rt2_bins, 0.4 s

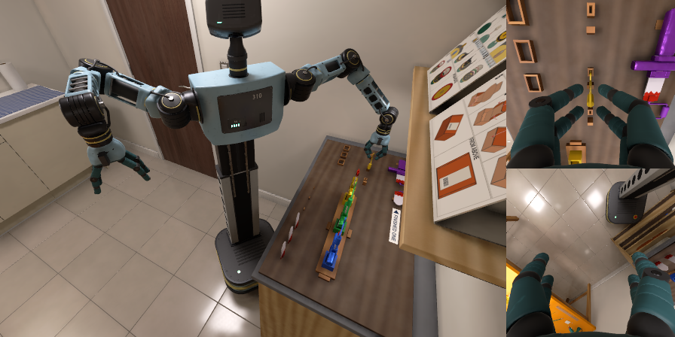R 223 -430 1270, 0 0 -100, 0 100 0, 112, tips 19 -66 131, 19 66 131, -19 66 131, -19 -66 131. L 167 652 975, 0 0 -100, 77 64 0, 19, tips 19 18 131, 19 -18 131, -19 -18 131, -19 17 131. Base. Camera 819 -240 1725, -71 26 -66, 37 93 -3

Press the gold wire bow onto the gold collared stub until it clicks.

0 128 128 128 128 128 128 0 128 128 128 128 128 128 128 128 128 128 128 128 128 128 125 128 128 128 238 128 124 128 128 132 128 128 131 128 128 123 128 128 128 128
